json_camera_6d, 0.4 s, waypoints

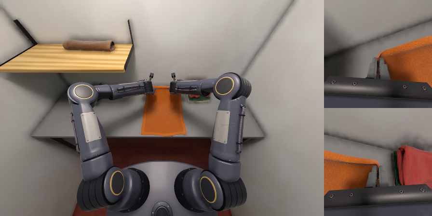R 127 -153 854, 21 -15 97, 92 -31 -24, 4. L -111 -154 853, -10 -15 98, 90 41 16, 4. Base. Head 0 52. Camera 1468, 0 -61 -79
{"right": {"position": [0.127, -0.153, 0.854], "rotation": [-0.336, -0.939, -0.070, 0.919, -0.311, -0.245], "gripper": 0.004}, "left": {"position": [-0.111, -0.154, 0.853], "rotation": [0.423, -0.901, -0.094, 0.900, 0.406, 0.158], "gripper": 0.004}, "base": [0.000, 0.000, 0.000], "head": [0.000, 0.908]}

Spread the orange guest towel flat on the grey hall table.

{"right": {"position": [0.130, -0.164, 0.920], "rotation": [-0.329, -0.942, -0.059, 0.915, -0.303, -0.266], "gripper": 0.000}, "left": {"position": [-0.115, -0.165, 0.920], "rotation": [0.420, -0.904, -0.080, 0.898, 0.401, 0.180], "gripper": 0.000}, "base": [0.000, 0.000, 0.000], "head": [0.002, 0.906]}
